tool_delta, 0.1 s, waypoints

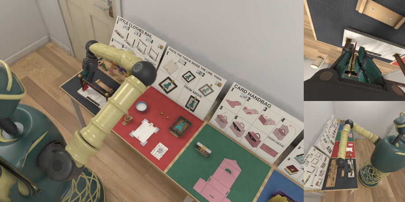R -355 1199 974, -25 91 -34, 80 0 -59, 16. Base. Camera 1310, 3 82 57, 100 -4 0

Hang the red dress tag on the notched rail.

R500500500500500501495 B500500500
